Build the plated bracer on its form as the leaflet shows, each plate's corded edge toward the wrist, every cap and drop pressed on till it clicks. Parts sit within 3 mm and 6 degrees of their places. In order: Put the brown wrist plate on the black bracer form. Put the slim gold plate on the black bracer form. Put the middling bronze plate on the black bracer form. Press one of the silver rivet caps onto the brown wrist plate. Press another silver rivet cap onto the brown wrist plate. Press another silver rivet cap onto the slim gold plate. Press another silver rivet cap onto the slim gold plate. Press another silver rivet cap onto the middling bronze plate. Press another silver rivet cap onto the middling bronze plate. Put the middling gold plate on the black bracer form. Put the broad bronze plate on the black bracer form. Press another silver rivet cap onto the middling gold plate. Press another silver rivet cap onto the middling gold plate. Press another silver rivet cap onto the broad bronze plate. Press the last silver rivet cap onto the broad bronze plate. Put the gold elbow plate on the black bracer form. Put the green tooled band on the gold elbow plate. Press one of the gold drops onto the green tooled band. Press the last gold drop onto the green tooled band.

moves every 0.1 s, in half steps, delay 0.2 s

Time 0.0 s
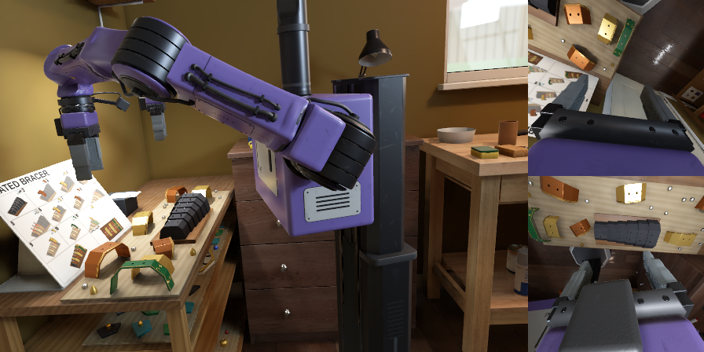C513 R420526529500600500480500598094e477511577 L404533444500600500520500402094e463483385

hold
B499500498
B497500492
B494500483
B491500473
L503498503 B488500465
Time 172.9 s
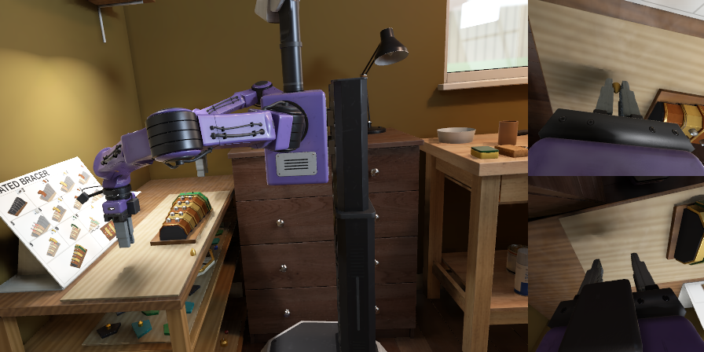C513 R432576614500600500495500400053e500500659 L402589485500600499505501600015e455512424

L542466645
L542466645
L542466645
L540466644
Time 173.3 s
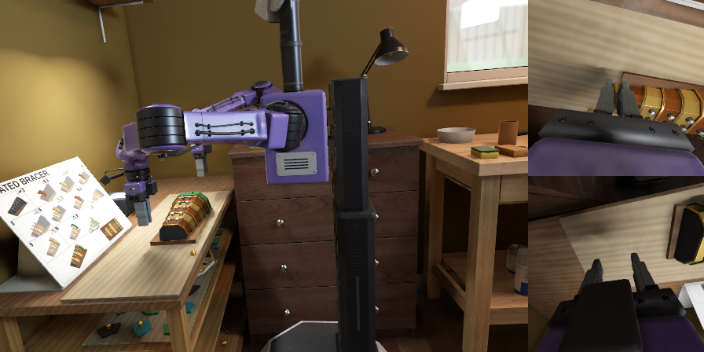C513 R432576614500600500495500400053e500500659 L408583508500600499505501600015e447510436

L540468644
L542470647
L542470647
L542470647
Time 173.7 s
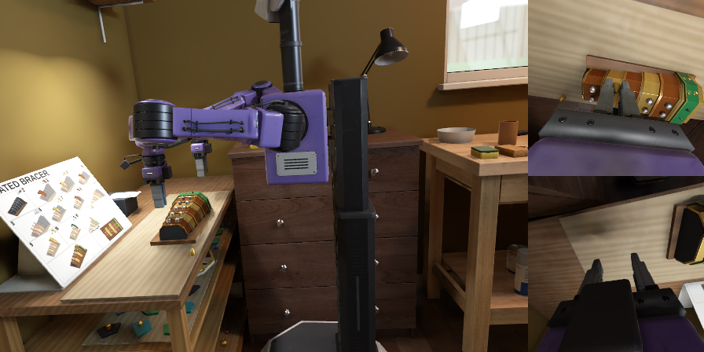C513 R432576614500600500495500400053e500500659 L414578531500600499505501600015e440508453

L540470644
L540474634
L535482617
L526494587
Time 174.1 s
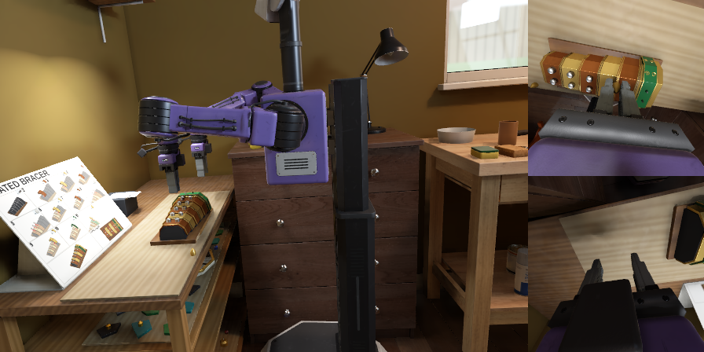C513 R432576614500600500495500400053e500500659 L420573554500600499505501600015e438507474

L516506554
L506516525
L501520509
L499518502
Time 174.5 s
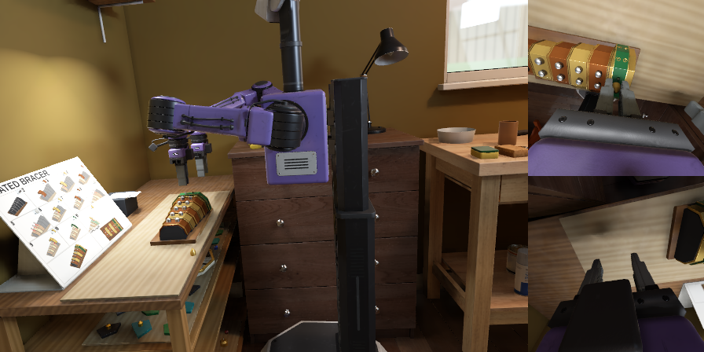C513 R432576614500600500495500400053e500500659 L424573566500600499505501600015e439508484

L499512502
hold
L500502500
hold
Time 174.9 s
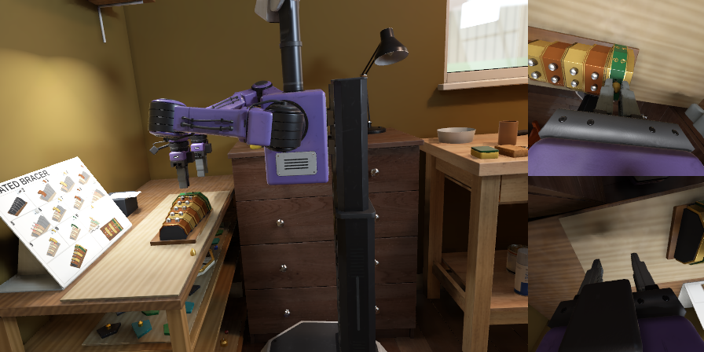C513 R432576614500600500495500400053e500500659 L423576566500600499506501600015e439509485

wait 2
L501512498500498500500
L501522498
L501528498
L501526498
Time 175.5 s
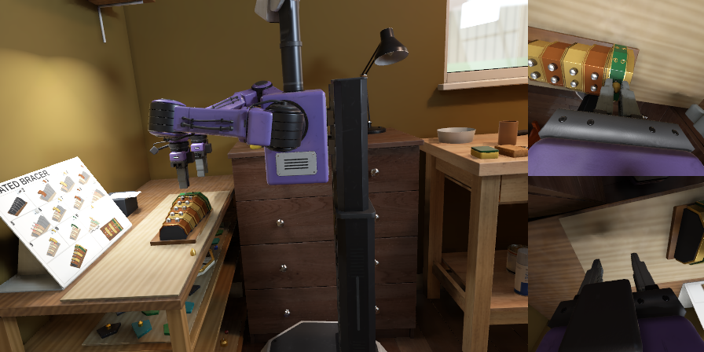C513 R432576614500600500495500400053e500500659 L423577566500600499505501600015e439510485

L500528500
L500530500
L500528500
hold
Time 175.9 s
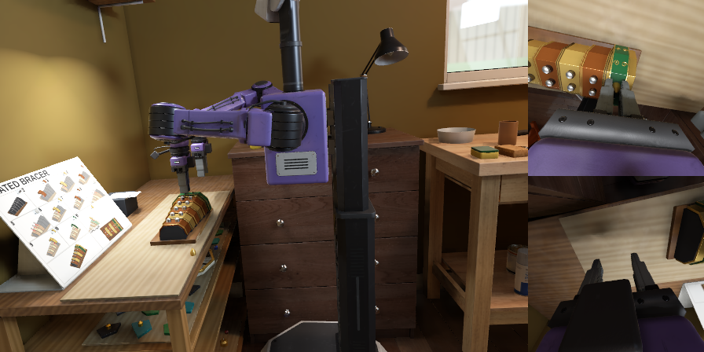C513 R432576614500600500495500400053e500500659 L423581566500600500505500600015e438512485

L501512498
L501500498
L501498498
hold
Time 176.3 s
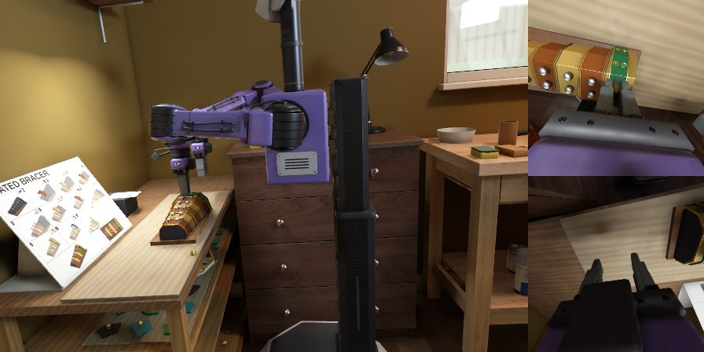C513 R433576614500600500495500400053e500500659 L423582566499600500505500600015e438512485

hold
hold
L501498498500500500510
L501498498500500500507
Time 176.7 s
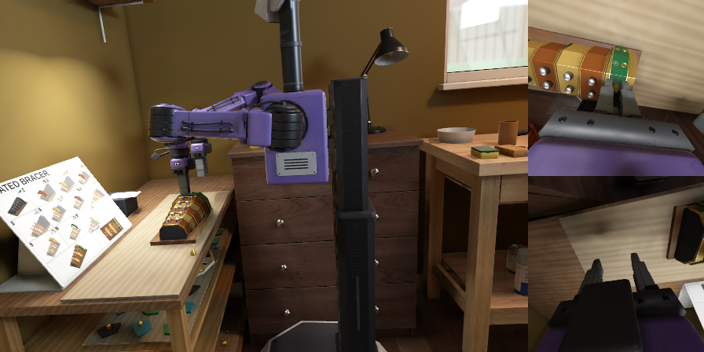C513 R432576614500600500495500400053e500500659 L423582566500600500505500600015e438512485

hold
hold
L500494500
L500488500
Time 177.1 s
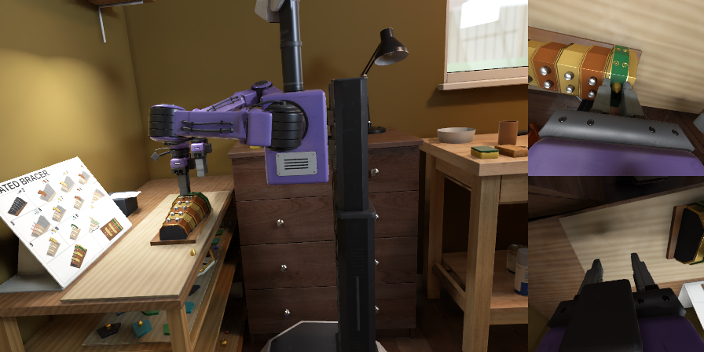C513 R432576614500600500495500400053e500500659 L423581566500600500505500600022e438512484

L501468498
L502444494
L506432477501500498506
L512440451
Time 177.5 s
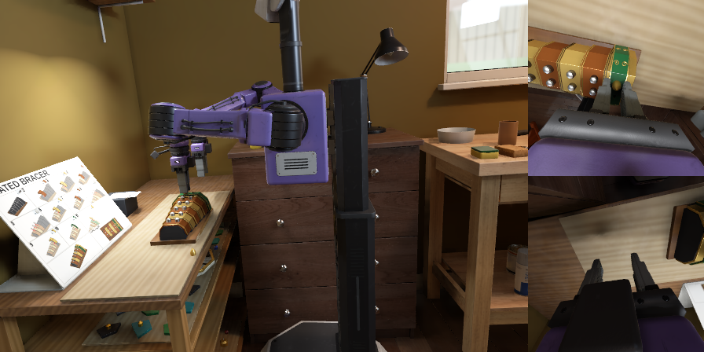C513 R432576614500600500495500400053e500500659 L423577565500600500505500600022e438510484

L519466418
L524494390
L529516368
L532528359498500499500
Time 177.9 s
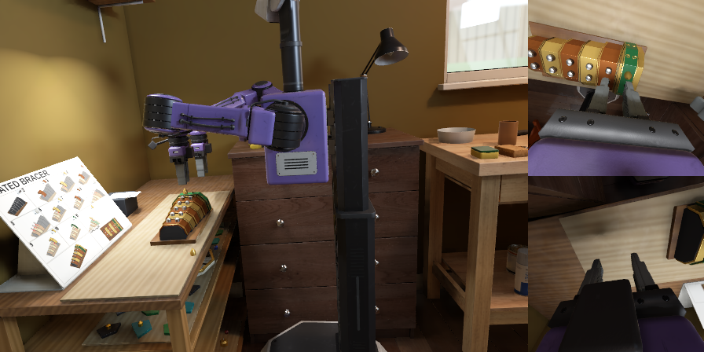C513 R432576614500600500495500400053e500500659 L426570555500600500505500600028e438505472

L534534355
L534536355
L534536355
L536538356e555524362
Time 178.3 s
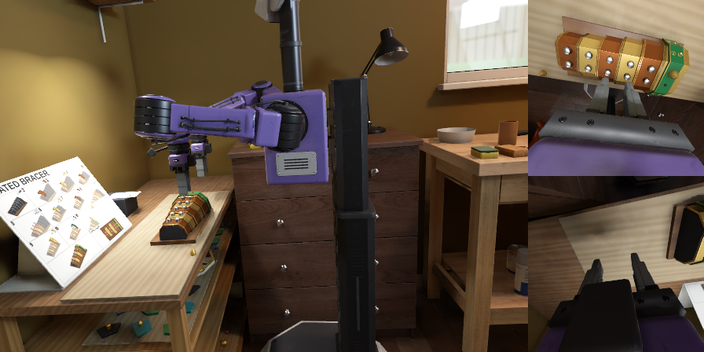C513 R432576614500600500495500400053e500500659 L431575533500600500505500600028e441506451

L536540356e568522367
L535546358e579526372
L534552362e589528378
L532556365
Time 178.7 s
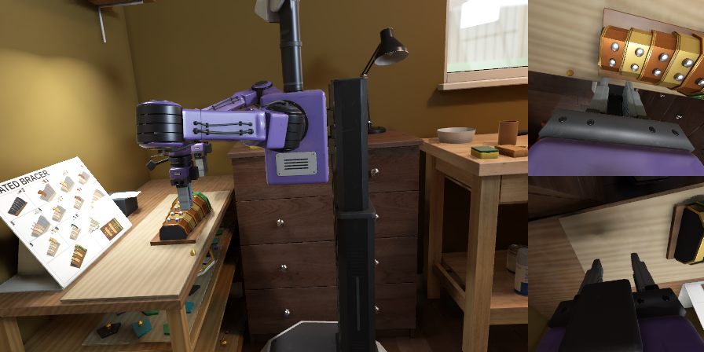C513 R432576614500600500495500400053e500501659 L437581510500600500505500600028e451510429

R500500500 L530558379
L525558401
L519552430
L511544460
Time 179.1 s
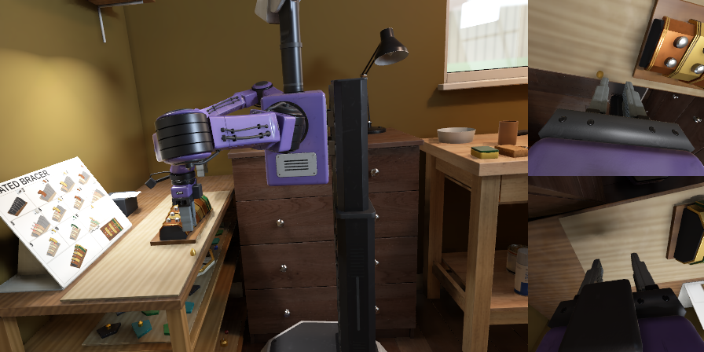C513 R432576614500600500495500400053e500501659 L442590491500600500505500600028e466515413

L506534483
L502524494
L501514498
hold
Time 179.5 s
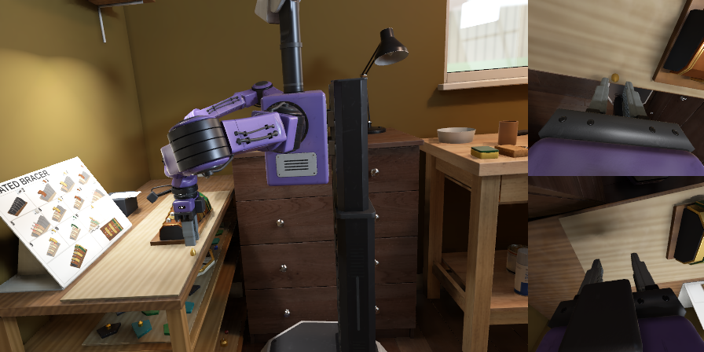C513 R432576614500600500495500400053e500501659 L443596486501600500505500600028e470517410

hold
hold
L498516499
L497530497
L497538497
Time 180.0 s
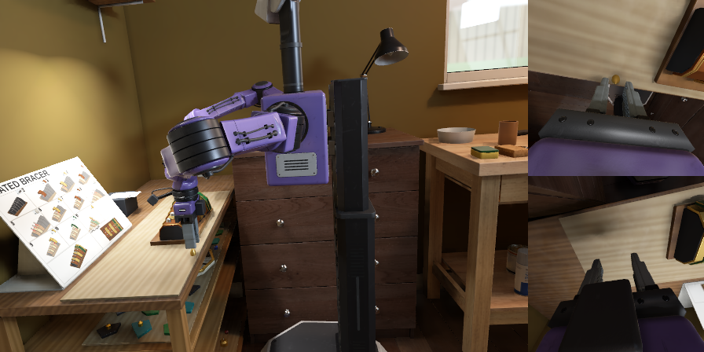C513 R432576614500600500495500400053e500501659 L443597486500600500505500600028e470517410

L497534497
L498524499
L500514500
hold
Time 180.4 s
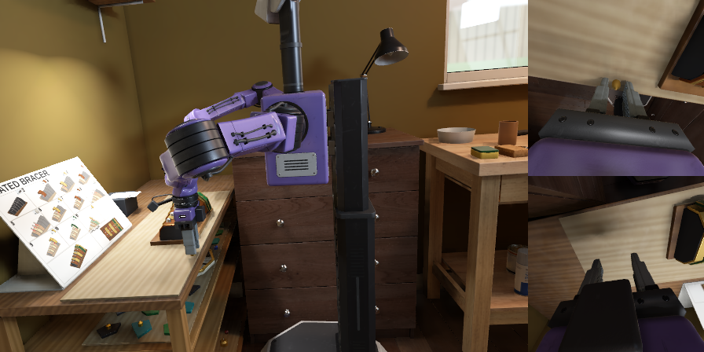C513 R432576614500600500495500400053e500501659 L443602485501600499505501600028e469519411

hold
L500502500
L500502500500502500480
hold
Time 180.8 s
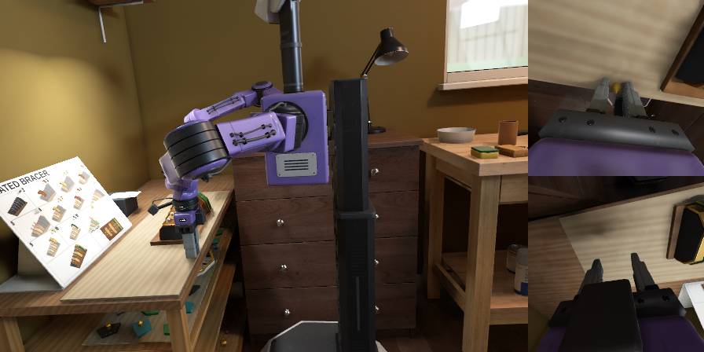C513 R432576614500600500495500400053e500501659 L443603485500600500505500600028e469519411

L500500500
hold
L500498500
L499492502
L501482504
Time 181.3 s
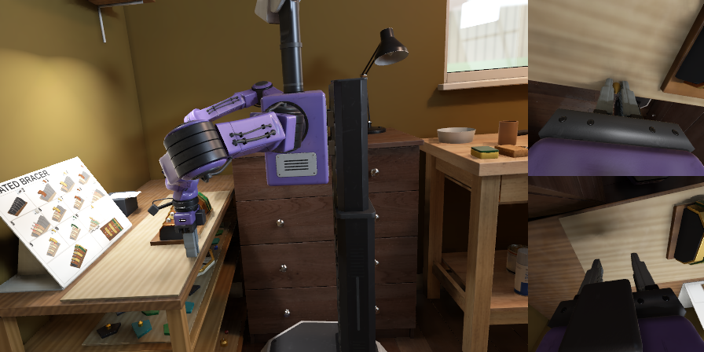C513 R432576614500600500495500400053e500501659 L443604485501600500506500600015e468519411

L498458518
L496436539
L490420566
L488414591
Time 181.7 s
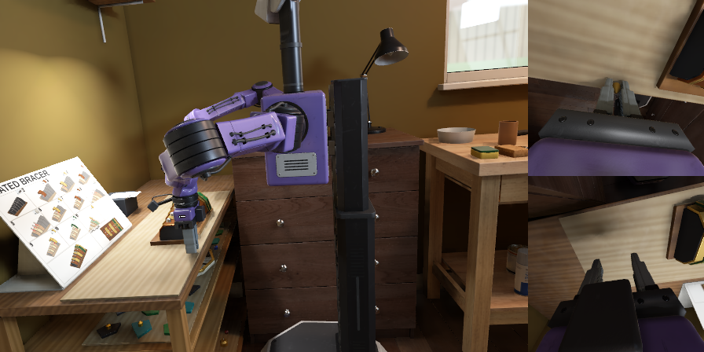C513 R432576614500600500495500400053e500501659 L442598488500600500506500600015e467517412

L486420611
L483430625e413468602
L483442633e416478613
L483452640502498501500
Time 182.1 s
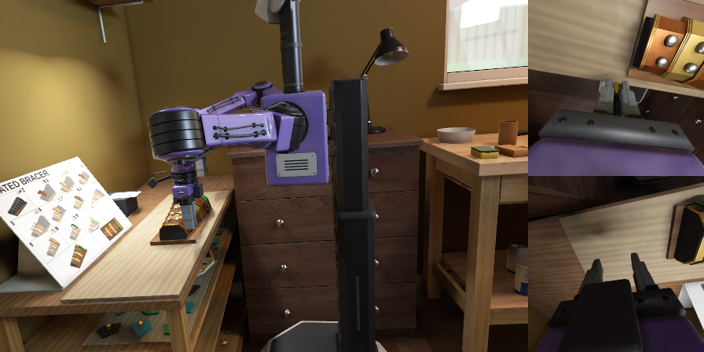C513 R432576614500600500495500400053e500501658 L440585503500600499506501600015e455511424

L483460644
L482466648
L481468650
L481472650
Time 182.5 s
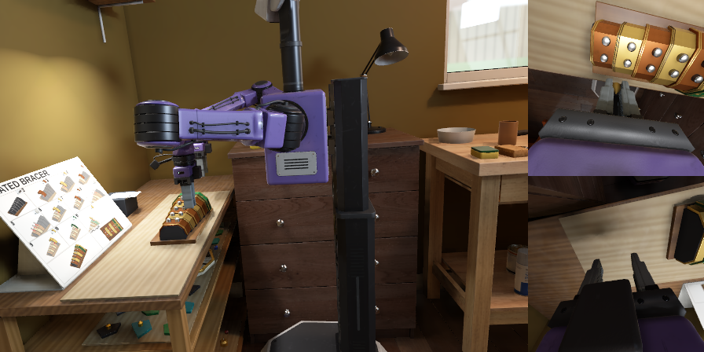C513 R432576614500600500495500400053e500500658 L436578526500600499505501600015e443508444

L482472648
L481474644
L481480631
L483486614
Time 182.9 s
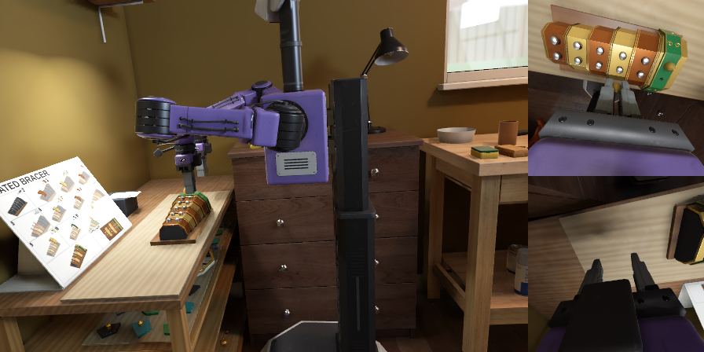C513 R432576614500600500495500400053e500500658 L433574549501600499505501600015e438507467

L488500580
L492512550
L495520521
L496522507
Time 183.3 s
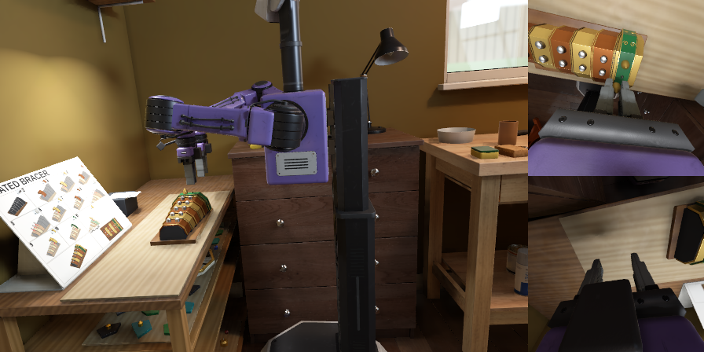C513 R432576614500600500495500400053e500500658 L431573564500600499505501600015e439507482

L497518501
hold
hold
hold
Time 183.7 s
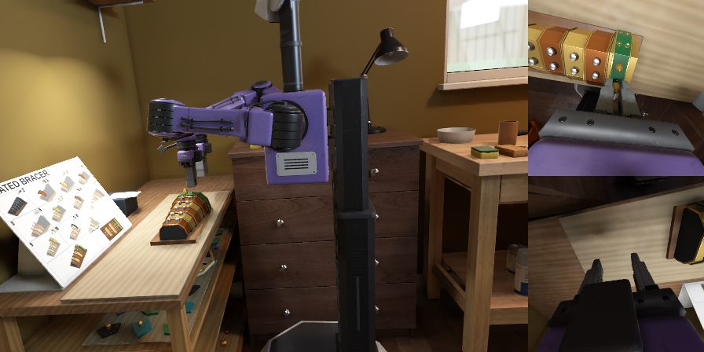C513 R432576614500600500495500400053e500500659 L430576565500600500505500600015e438509483

hold
L498512499
L497524501
L497528501
L499526502
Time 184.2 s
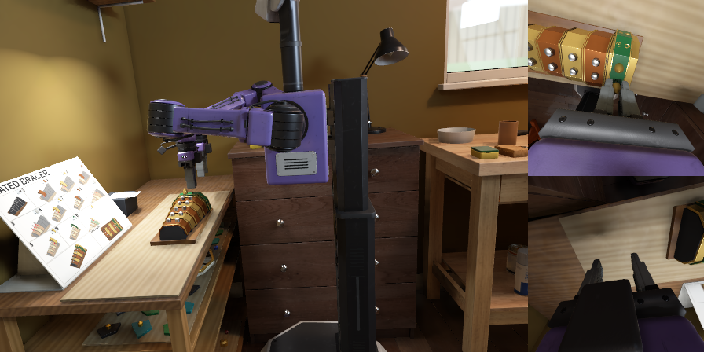C513 R432576614500600500495500400053e500500659 L430577566500600500505500600015e438510483

L500528500
L501532498
L500530500
hold
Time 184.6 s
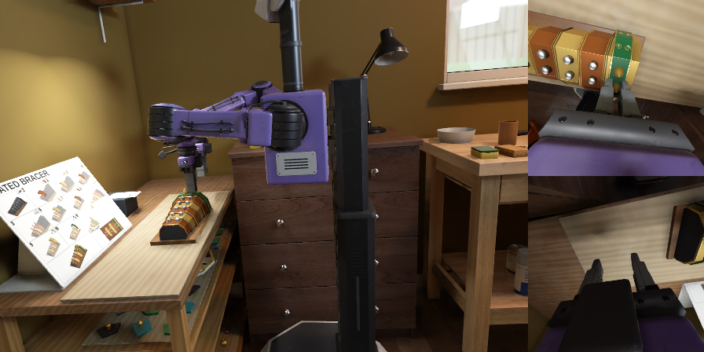C513 R432576614500600500495500400053e500500659 L430581566500600500505500600015e438512484

L500512500
L500502500
L500500500
hold
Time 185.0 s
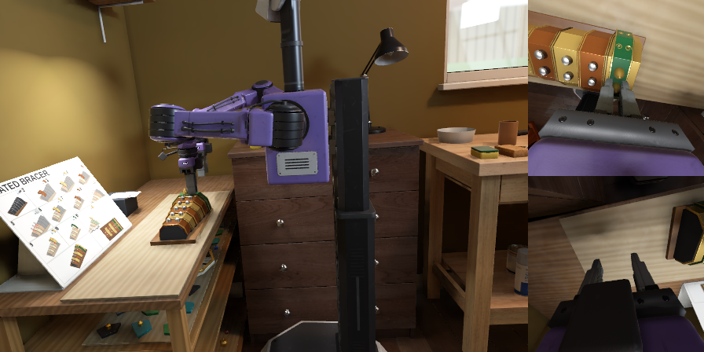C513 R433576614500600500495500400053e500500659 L430581566500600500505500600015e438512484

L500498500
hold
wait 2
L500498500500500500510
L500498500500500500507
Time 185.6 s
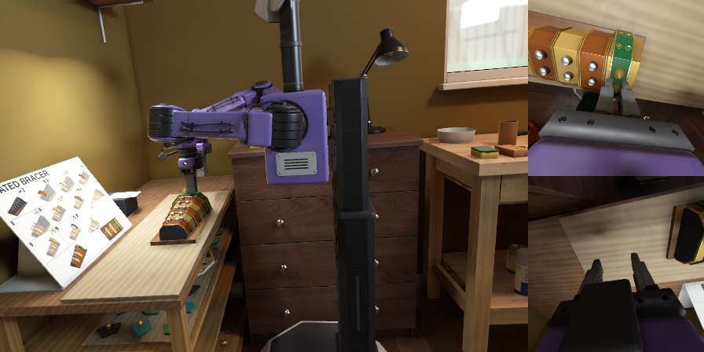C513 R432576614500600500495500400053e500500659 L430581566500600500505500600015e438512483

L500498500
L500490500
L500478500
L501454498
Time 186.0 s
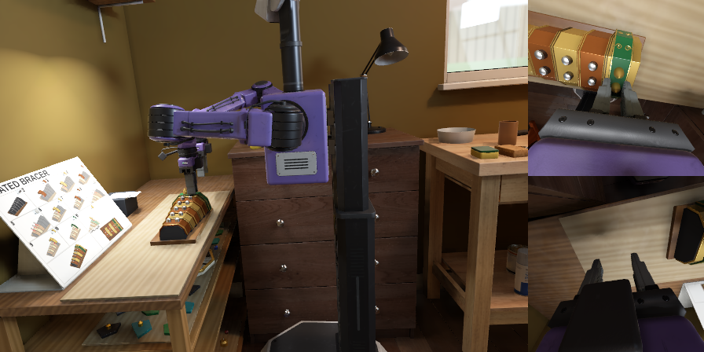C513 R432576614500600500495500400053e500500659 L430581566500600500505500600022e438512483

L504432493500500500528
L515412480
L530402461500500500540
L547408442498502499521
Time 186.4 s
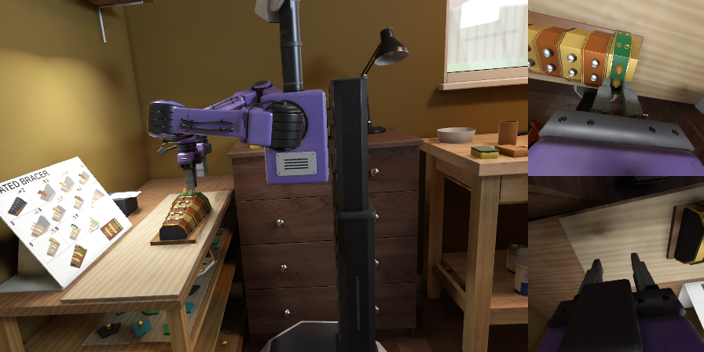C513 R432576614500600500495500400053e500500659 L430574565500600500505500600037e439507482

L557422431
L554444434
L545464448
L528482467
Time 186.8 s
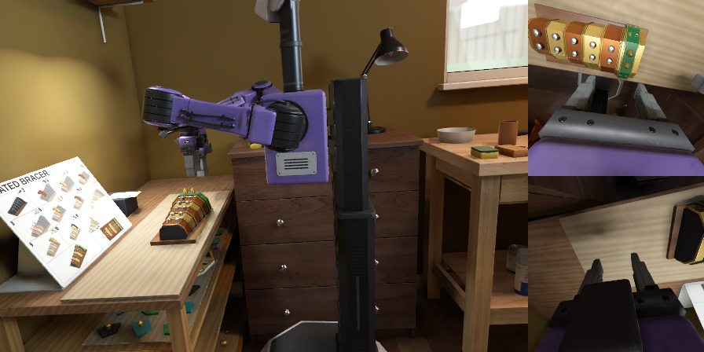C513 R432576614500600500495500400053e500500659 L437560557500600500505500600070e440499472

hold
hold
hold
L501500498
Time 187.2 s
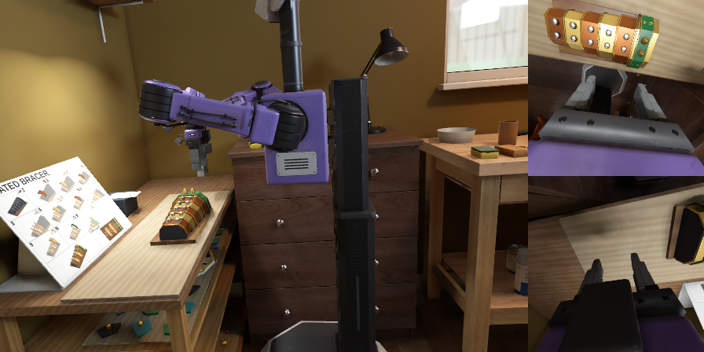C513 R432576614500600500495500400053e500500659 L442556552500600499505501600070e440498468

hold
hold
hold
hold
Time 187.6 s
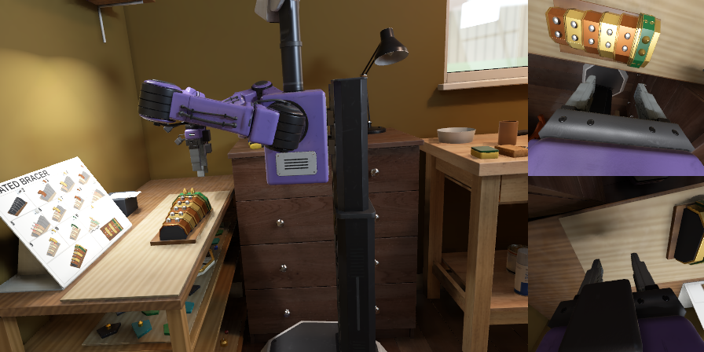C513 R432576614500600500495500400053e500500659 L442556551500600499505501600070e440498468

hold
hold
hold
hold
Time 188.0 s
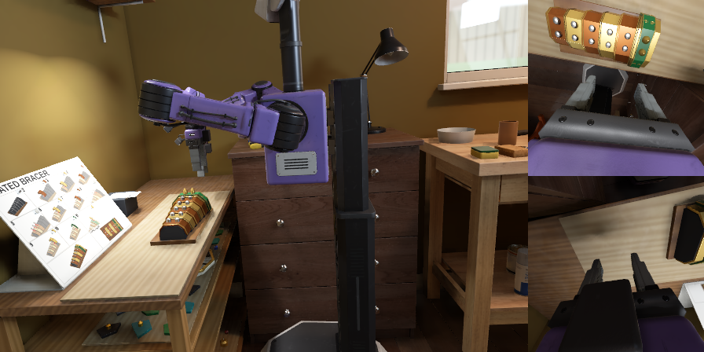C513 R432576614500600500495500400053e500500659 L442556551500600499506501600070e440498468

done
